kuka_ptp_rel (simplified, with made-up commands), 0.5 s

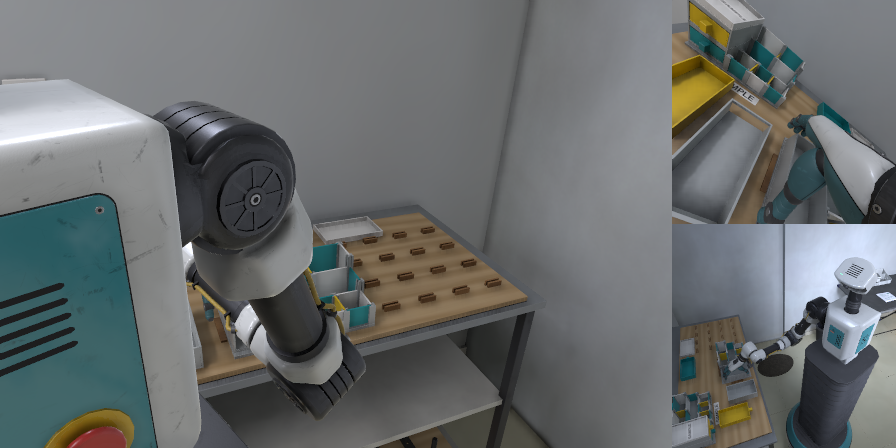R joints 1 25 103 9 -69 29, 453 -393 111, 1 1 -100, 93 -37 1, 96, tips 15 -22 118, 21 116 118, 4 117 119, -13 117 115, -28 111 97. Torso joints 438. Base. Camera -317 -3 692, 64 -62 -44, -68 -73 3

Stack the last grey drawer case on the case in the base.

PTP_REL {A1 5.01, A2 -11.25, A3 -4.12, A4 -20.07, A5 -8.21, A6 15.66}
